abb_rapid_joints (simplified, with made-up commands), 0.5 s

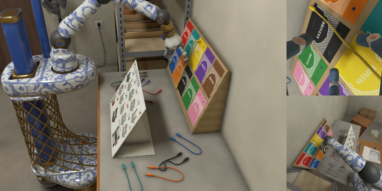R joints -4 42 -30 75 34 48 -29, 695 -136 236, 40 -1 -92, 91 -8 40, 76, tips 0 -46 146, 39 23 147, -40 23 147. Torso joints 582. Base. Camera 328 -1496 963, 10 81 -57, 99 -12 -1
MoveAbsJ [-4.0,41.7,-29.9,74.9,34.2,47.8,-29.3], v10, fine, tool0;
g_MoveTo 75.9;
Set_thumb [0.0,-46.1,146.4];
Set_index [39.4,23.3,146.9];
Set_middle [-39.8,22.8,147.0];
Set_torso [582.1];
Set_base [0.0,0.0,0.0];

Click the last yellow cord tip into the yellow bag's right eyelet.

MoveAbsJ [-2.5,44.2,-28.9,70.2,32.9,51.3,-32.0], v40, fine, tool0;
g_MoveTo 76.6;
Set_thumb [0.0,-46.2,146.3];
Set_index [39.9,23.6,146.9];
Set_middle [-40.8,23.3,147.0];
Set_base [0.0,-0.1,0.0];
